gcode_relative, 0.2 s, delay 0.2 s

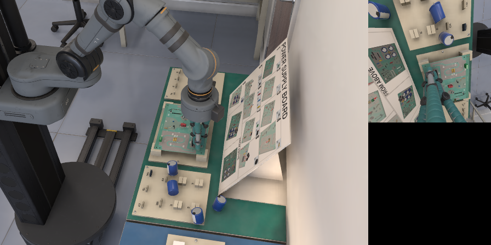R 581 -91 859, 1 0 -100, -87 -49 -1, 7. Base. Camera 655 -861 1775, -10 67 -73, 99 15 0

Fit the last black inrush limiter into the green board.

G91 G1 X0.0 Y0.0 Z0.0 A0.0 B0.0 C0.0 S10.8
